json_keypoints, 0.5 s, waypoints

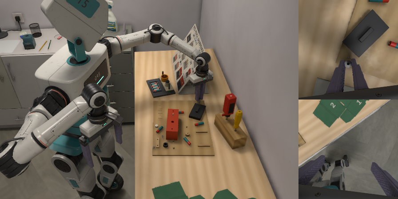R 330 -310 301, 0 0 -100, -36 -93 0, 128. L 543 404 46, 0 0 -100, -68 -73 0, 18. Base. Camera 722 -875 1094, -27 72 -64, 94 34 -3
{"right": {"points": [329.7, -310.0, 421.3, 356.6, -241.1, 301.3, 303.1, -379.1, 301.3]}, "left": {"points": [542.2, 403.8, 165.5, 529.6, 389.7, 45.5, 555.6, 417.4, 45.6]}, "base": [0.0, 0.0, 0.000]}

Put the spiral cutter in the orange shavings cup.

{"left": {"points": [525.5, 411.8, 286.8, 515.6, 401.4, 166.7, 535.5, 423.0, 166.8]}, "base": [0.0, 0.1, 0.000]}
